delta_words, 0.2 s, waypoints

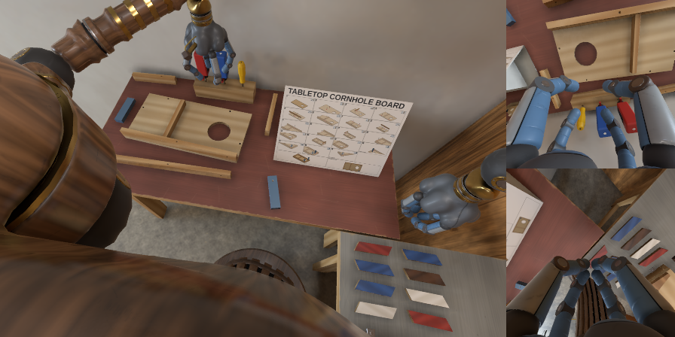R 460 668 188, 0 100 0, -24 0 -97, 11, tips 0 -15 179, 16 0 179, 0 16 179, -16 0 179. L -143 607 681, 0 100 -1, -92 0 -38, 68, tips 0 44 179, 44 0 179, 0 -44 179, -44 0 178. Base. Camera 877, 0 90 45, 100 0 0

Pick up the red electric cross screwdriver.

R right 0 tipaway 0 open 1t500500500i500500500m500500500r501500500 L left 24 up 4 away 45 ccw 4 open 1t500499500i500500500m500500500r500500500 B500500500
